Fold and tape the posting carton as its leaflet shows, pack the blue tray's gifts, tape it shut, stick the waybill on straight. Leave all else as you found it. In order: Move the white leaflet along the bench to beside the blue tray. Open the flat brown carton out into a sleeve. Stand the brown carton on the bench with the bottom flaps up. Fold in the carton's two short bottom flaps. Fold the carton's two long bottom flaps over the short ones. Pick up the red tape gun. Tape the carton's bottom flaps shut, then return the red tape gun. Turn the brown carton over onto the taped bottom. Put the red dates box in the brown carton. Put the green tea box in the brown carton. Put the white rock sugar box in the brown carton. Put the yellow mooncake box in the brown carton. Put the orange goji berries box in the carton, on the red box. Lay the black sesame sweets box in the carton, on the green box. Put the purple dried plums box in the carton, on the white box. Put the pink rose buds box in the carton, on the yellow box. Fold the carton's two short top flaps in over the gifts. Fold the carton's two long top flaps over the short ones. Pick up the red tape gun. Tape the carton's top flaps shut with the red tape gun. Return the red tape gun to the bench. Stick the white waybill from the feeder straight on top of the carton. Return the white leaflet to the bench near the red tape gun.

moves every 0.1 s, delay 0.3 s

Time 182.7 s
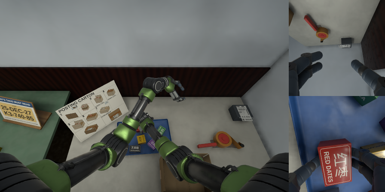C555 R495748349502599486514486402049t500464645i512530647m488530647e537651273 L556667370576564490519493598055t500536645i512465647m488465646e468645284 E500555

R511465491500508502500
R518469486500513503500
R527469475501520505500
R534466464503525506500
R538463455505527506500 L500499499
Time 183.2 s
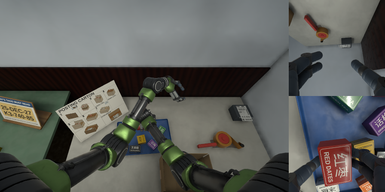C555 R499731346498599487505487401048t500465645i512530646m488530646e543655263 L556667370576564490519493598055t500536645i512465647m488465646e468645284 E500555

R537460453506527505500
R536458453506527504500
R534457454506526504500
R533457454504527503500
R533457454503528503500
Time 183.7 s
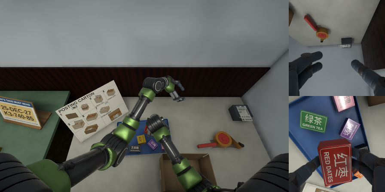C555 R512716331487599496471492405048t500465645i512530646m488530646e555658243 L556667370576564490519493598055t500536645i512465647m488465646e468645284 E500555

R533460453501530503500
R533464451499532503500
R533471448496533503500
R532480446494534502500
R532493444493533502500
